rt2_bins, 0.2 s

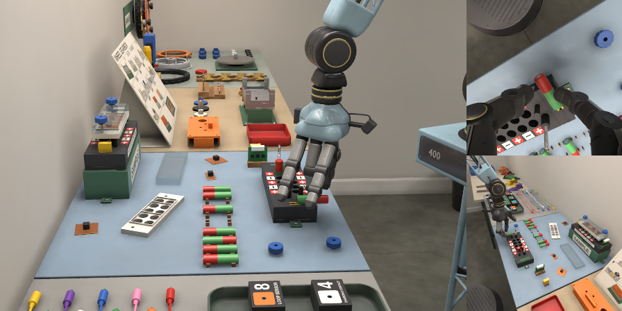R 442 -88 83, 2 1 -100, 80 60 2, 26, tips 0 -26 176, 30 122 160, 0 23 178, -30 121 160. Camera 1043 862 558, -37 -86 -35, -92 39 0

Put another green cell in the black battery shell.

0 125 129 129 129 127 181 219 128 127 128 128 128 128 128 128 128 128 127 128
